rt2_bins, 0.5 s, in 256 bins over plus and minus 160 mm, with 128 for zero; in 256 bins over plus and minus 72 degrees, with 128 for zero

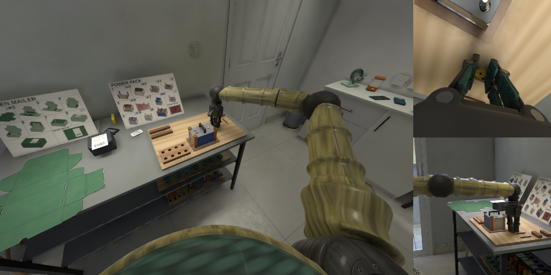R 846 -295 42, 1 0 -100, 92 38 0, 22. Camera 131 -24 618, 71 -21 -67, -28 -96 0

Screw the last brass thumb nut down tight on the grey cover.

0 122 133 175 129 128 149 255
